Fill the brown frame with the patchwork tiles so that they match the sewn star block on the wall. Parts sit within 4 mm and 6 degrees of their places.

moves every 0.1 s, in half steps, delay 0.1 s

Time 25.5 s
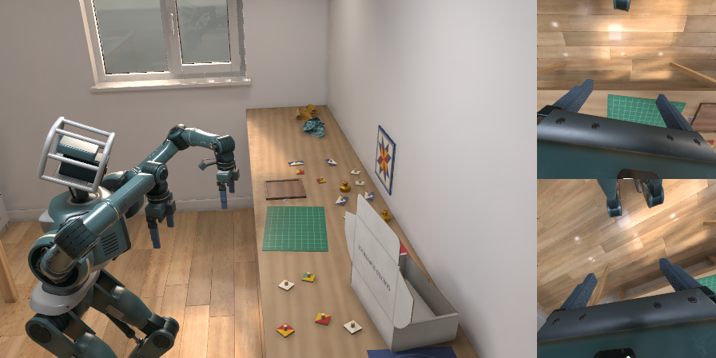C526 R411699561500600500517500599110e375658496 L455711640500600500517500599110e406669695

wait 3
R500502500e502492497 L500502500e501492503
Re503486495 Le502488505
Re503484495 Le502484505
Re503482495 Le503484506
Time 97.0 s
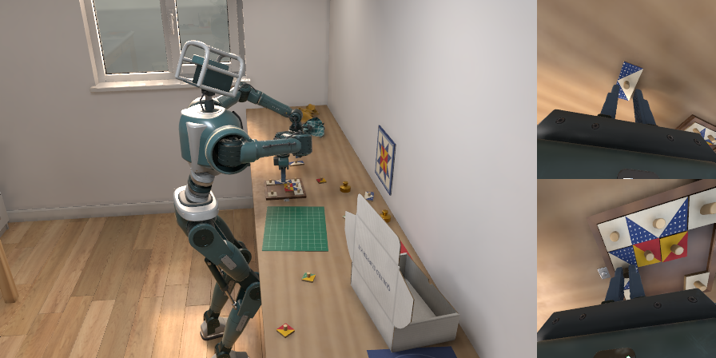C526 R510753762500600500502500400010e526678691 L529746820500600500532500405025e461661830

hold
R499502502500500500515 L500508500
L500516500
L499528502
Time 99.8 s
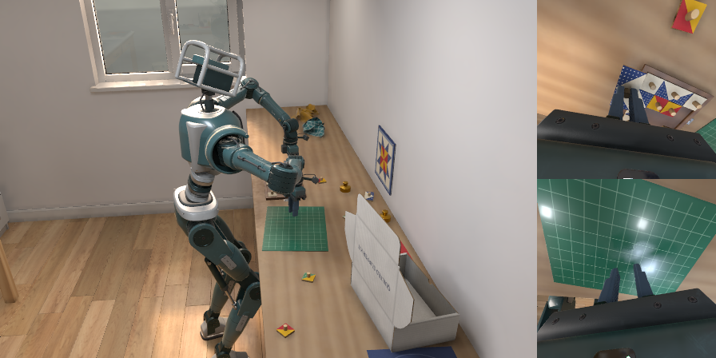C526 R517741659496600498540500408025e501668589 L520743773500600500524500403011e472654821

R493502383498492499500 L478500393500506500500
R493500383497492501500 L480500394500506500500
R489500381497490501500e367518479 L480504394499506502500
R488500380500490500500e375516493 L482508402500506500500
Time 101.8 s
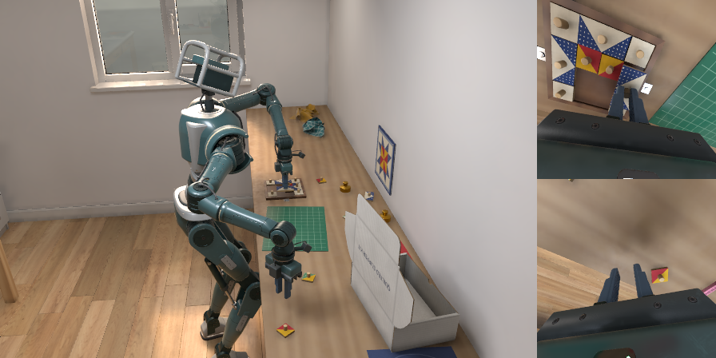C526 R502742537499600500569501428025e441676579 L511747732500600500517500401011e492655795

R497510408500490500500e578506492
R501518441
R502522469498496499500
R504514489
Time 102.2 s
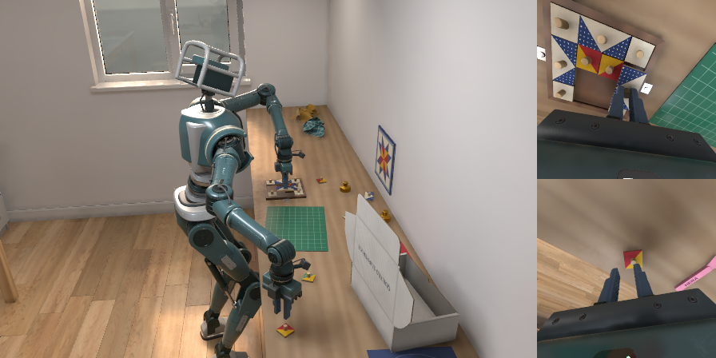C526 R501745519500600501574501432025e456678577 L511747732500600500517500401011e492655795

hold
hold
R500500500
hold
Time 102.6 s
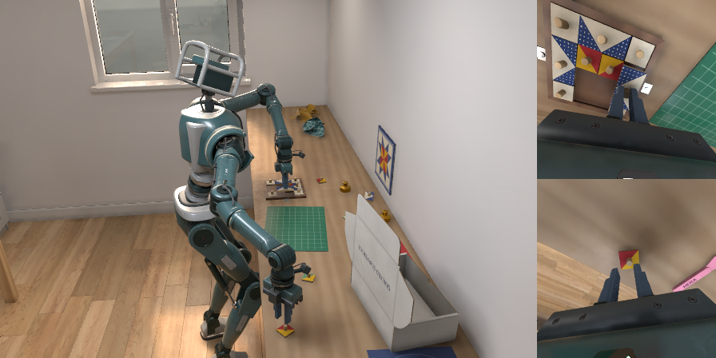C526 R501746517500600500574500433025e458678577 L511747732500600500517500401011e492655795

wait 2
L500506500
L501512498
L501518498
L500520496
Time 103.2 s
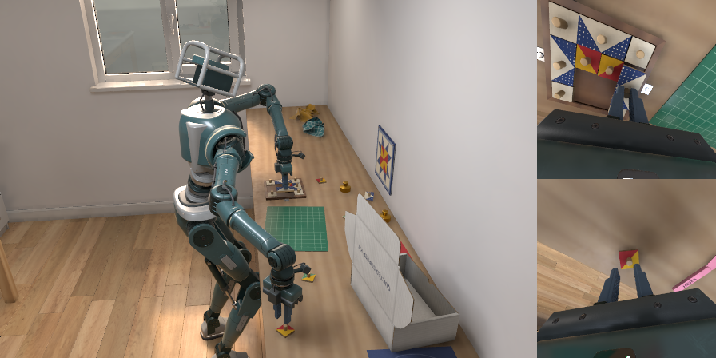C526 R501746517500600500574500433025e457678577 L512748732500600500517500401011e492656795

L499518497
L501514498
L501508503
L499506502
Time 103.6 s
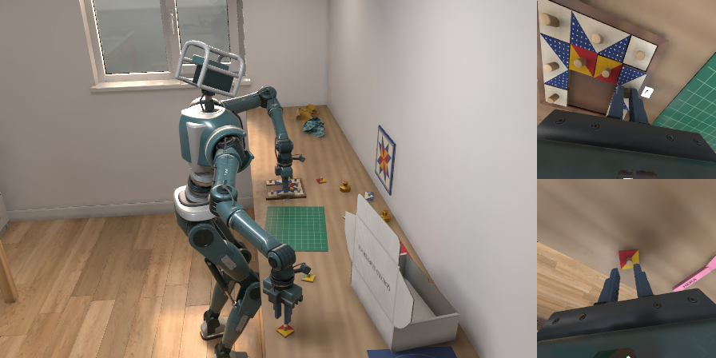C526 R501746517500600500574500433025e457678577 L512751731500600500517500401011e493659794

L499506502500498500500
L500508500
hold
L500502500
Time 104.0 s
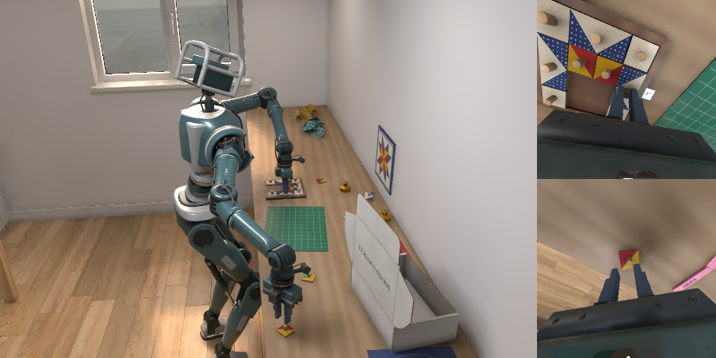C526 R501746517500600500574500433025e457678577 L512753732500600500518500402011e493660794

L499500497
hold
hold
hold
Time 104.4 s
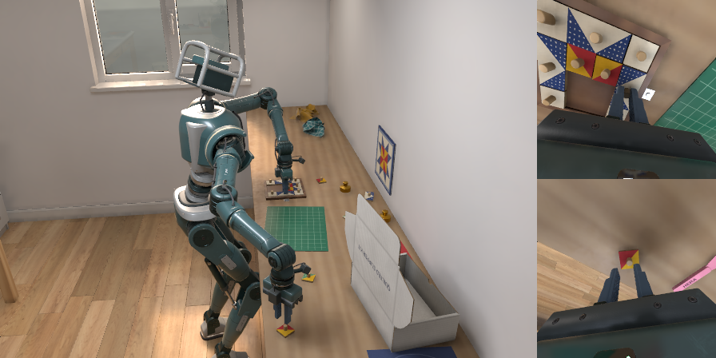C526 R501746517500600500574500433025e457678577 L511753731500600501518501402011e494660793

R504508500 L501500498500500500514
R510518499
R513528498
R510534499
R503532499 L499490502
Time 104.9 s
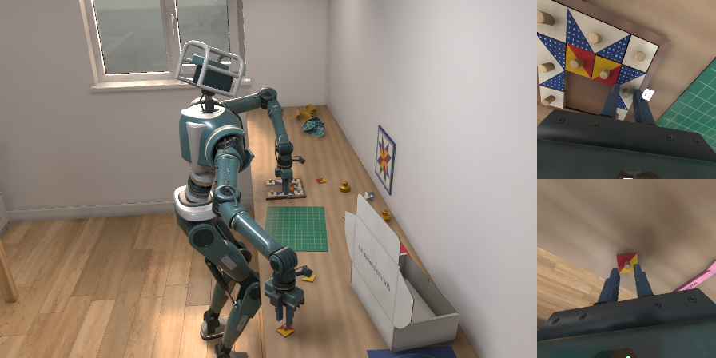C526 R503750517500600500574500433025e460679577 L512753731500600501518501402025e494660793

R500524500500500500475 L499476502
R500512500 L504456505
R500504500 L515446511
L540458530500496500500
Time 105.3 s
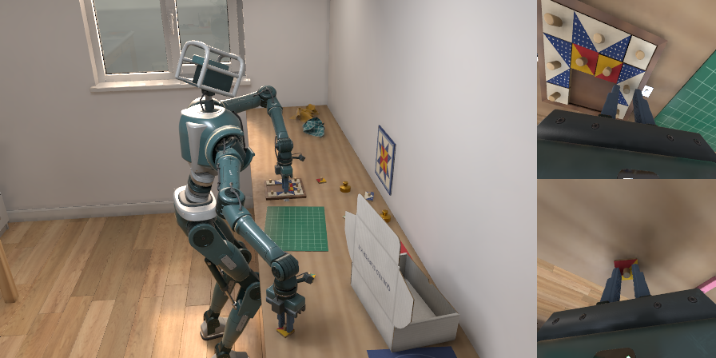C526 R503755517500600500574500433016e463681578 L512748732500600501518501402025e493657794

L566480549500494500500
L583496564500492500500
R500498500 L587500566500492500500e493510517
R500490500 L587502566500492500500
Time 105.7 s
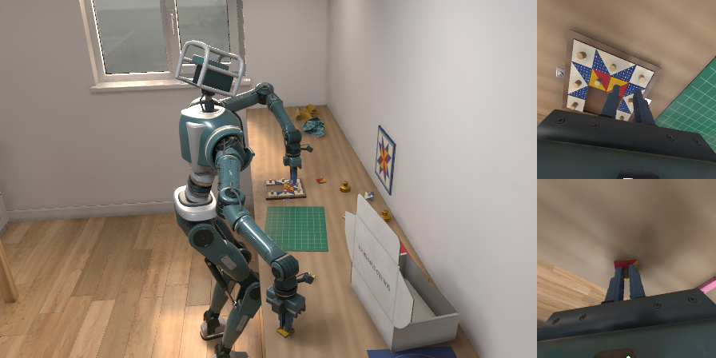C526 R503755517500600500574500433011e463681578 L524743740500600500521500402025e490656799

R499476502 L588502568500492500500
R499456506 L588502568500492500500
R501442514500502500500 L587502566501492498500
R501450542499506502500e443482500 L574508556501494498500
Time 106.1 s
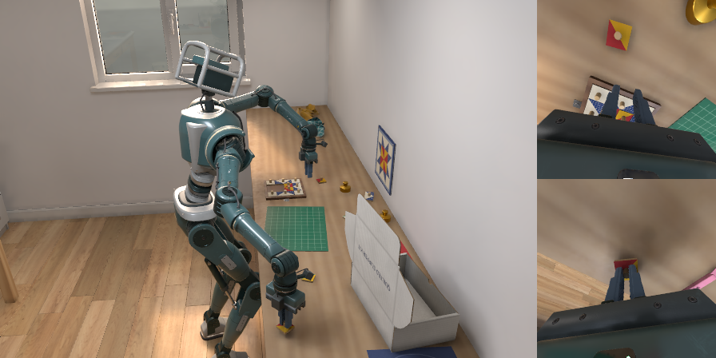C526 R503750518500600500574500433011e460679577 L542743754499600500527500404025e490660801

R498464572499512502500e422490504 L565512548500494500500
R499480594499512502500e419490509 L544514532
R503490608499512502500e435492509 L526516519501498498500
R509498613498510503500e451494509 L513512510
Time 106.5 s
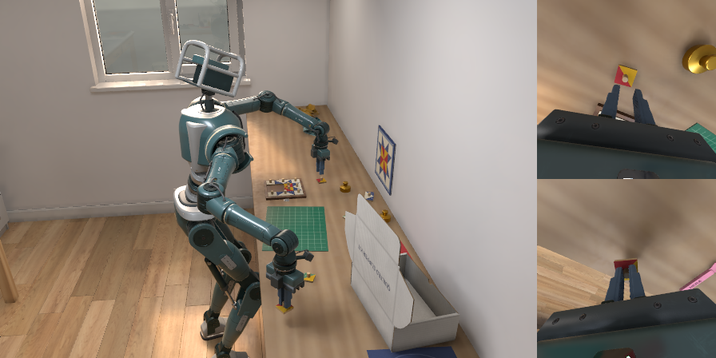C526 R503742530499600498570500428011e446676578 L555745764499600499531500405025e492665797

R513500615498508503500e463496509 L505504503
R513504615e473500508
R513504618501506503500e484498505
R513506615501506503500e495498502
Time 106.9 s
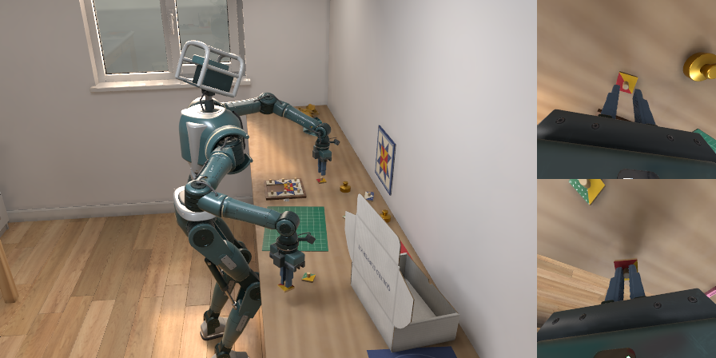C526 R505741553497600496566499425011e437675580 L557746765500600500531500405025e493667796

R513506615498506503500e505498498
R514506614498504503500e516498495
R514508616499504502500e525498493
R513508615501504503500e534504492
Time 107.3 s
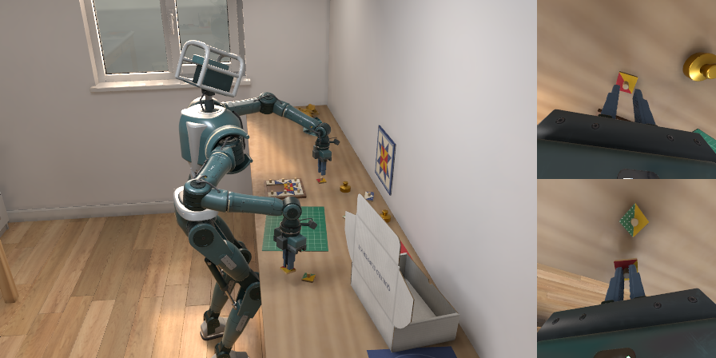C526 R508742577494600495563499422011e437674580 L557746765500600500531500405025e493667796

R513506615501506503500e543502490
R510504612499506502500e556500490
R509502613499506502500e569498491
R509500613499504502500e580498493
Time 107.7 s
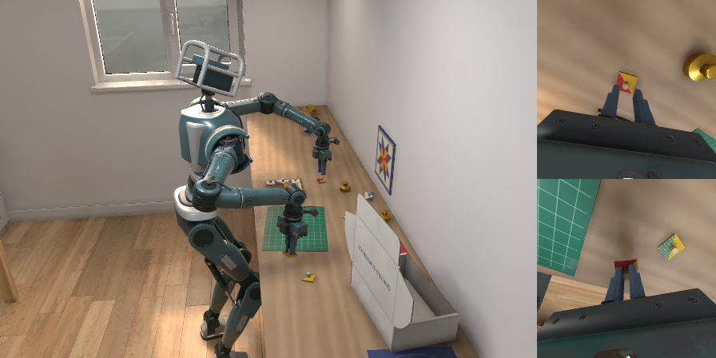C526 R511743601492600494560500420011e446674578 L557746765500600500531500405025e493667796

R508500615501504503500e592500497
R506500614501506503500e603494501
R505500613499506502500e616490511
R501502616499506502500
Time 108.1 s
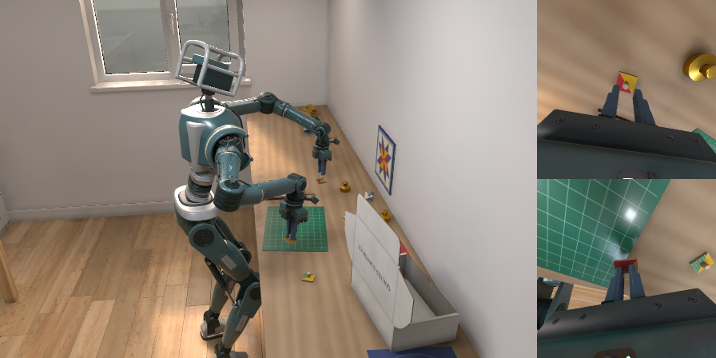C526 R513743624491599493558500418011e465673577 L557746765500600500531500405025e493666796

R502498614502506501500
R499500615502508501500
R499500615500508500500
R497500615500508500500
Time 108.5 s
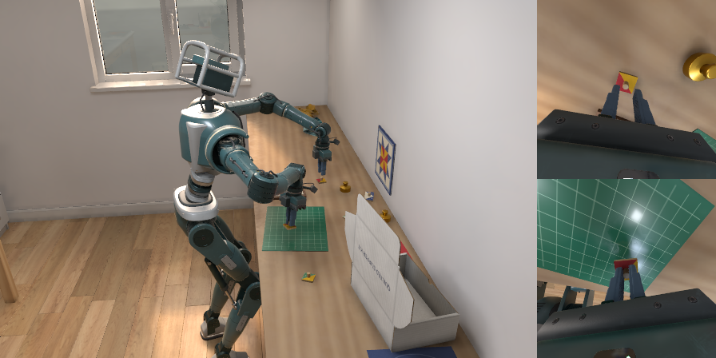C526 R513743648489599493554500416011e492670584 L557746765500600500531500405025e493667796

R497500615502506501500e618486597
R495498614502506501500
R495498614500508500500
R492500615501508498500
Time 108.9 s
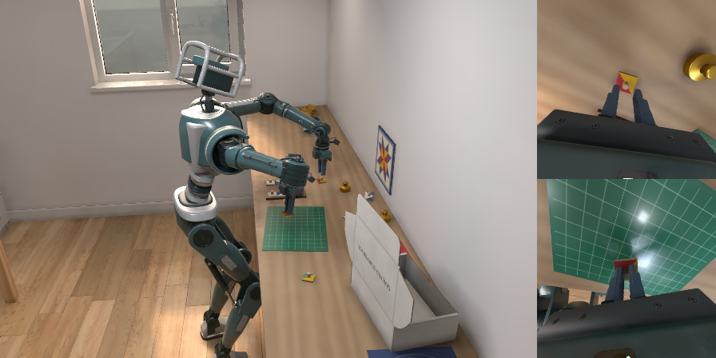C526 R512743672489599493550500414011e518668604 L557746765500600500531500405025e493667797

R490500614503508499500
R489500613503510499500
R488500615503510499500e540502619
R488500615502510497500
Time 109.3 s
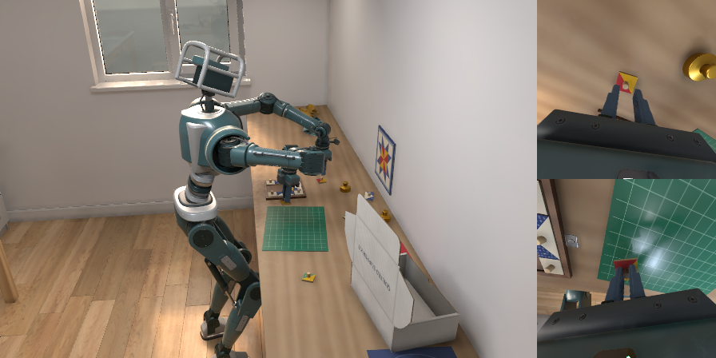C526 R510743696489599494544500410011e532669628 L557746765500600500531500405025e493667797

R488500615503512495500
R488500615503514495500
R490498614504514493500
R490498614504516493500
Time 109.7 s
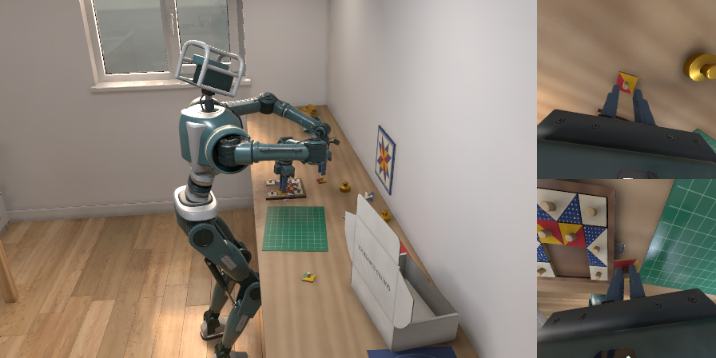C526 R508743720491600496537500407011e537670653 L557746765500600500531500405025e493667796

R493500613505518491500
R495502605503520490500
R499506591503520490500
R499514562502514492500
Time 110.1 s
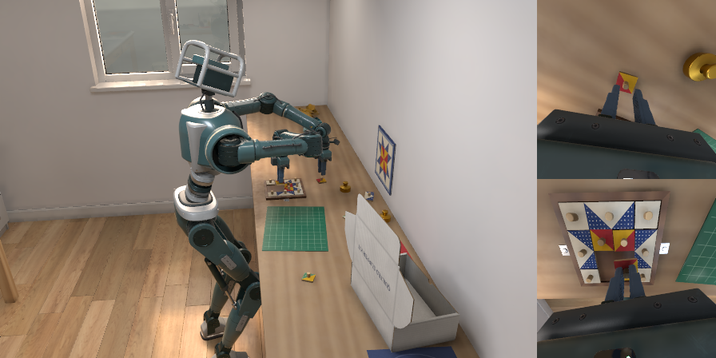C526 R506743743496600499525500403011e534672675 L557746765500600500531500405025e493667796

R501520531
R502516508501502498500
R502508501
hold
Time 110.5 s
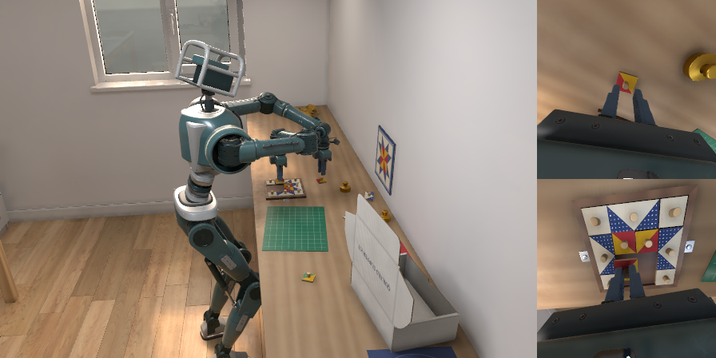C526 R506746751500600500518500402011e531674683 L557746765500600500531500405025e493667796

hold
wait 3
R498506499e501496498
R498514496
R497520498
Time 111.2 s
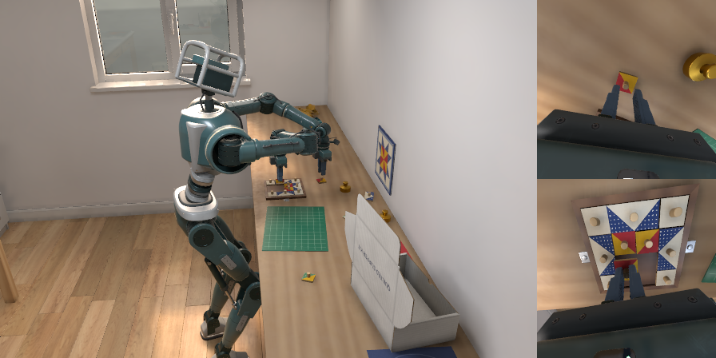C526 R506747751500600500518500402011e531674683 L557746765500600500531500405025e493667796

R497524498
R498522499
R498516499
R500512500
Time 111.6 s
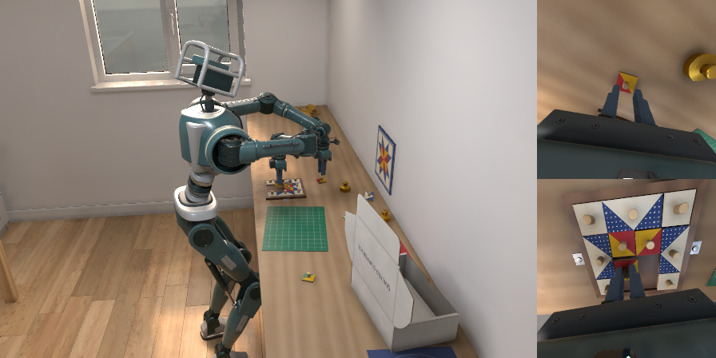C526 R505751751500600500518500402011e531676683 L557746765500600500531500405025e493667797

R502508501
R504504505
R506502506
R504500505
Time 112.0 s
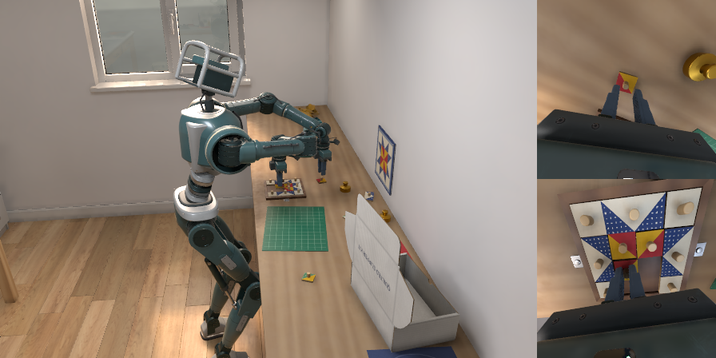C526 R506753751500600500518500402011e530677684 L557746765500600500531500405025e493667797

hold
hold
R502500501501500498514
hold
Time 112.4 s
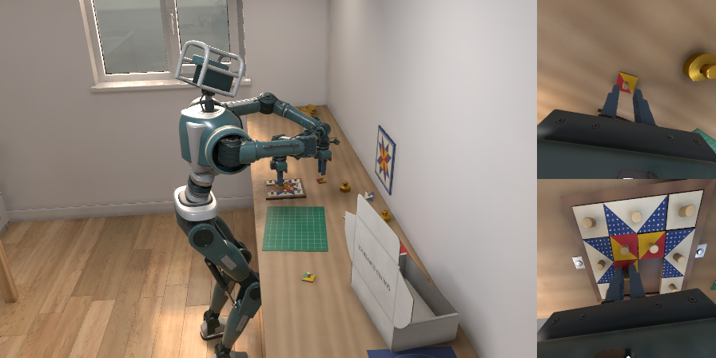C526 R506753752500600500518500402011e530677684 L557746765500600500531500405025e493667796

hold
hold
L500504500
L500510500
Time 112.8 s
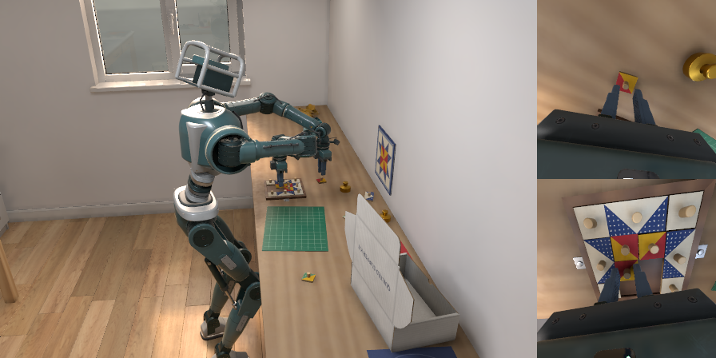C526 R506753752500600500518500402025e530677684 L557746765500600500531500405025e493667796

R500496500 L499522502
R500484500 L499532502498500499500
R503466499 L497534501
R507448495 L497528501
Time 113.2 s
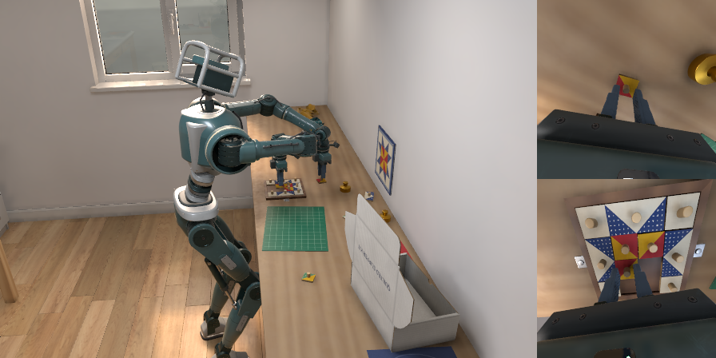C526 R506751752500600500518500402025e530676684 L556751766500600500531500405025e493669796

R528448484500502496500 L500516500500500500476
R560464467502502488500 L500508500
R586482454503502486500
R599490448503504486500
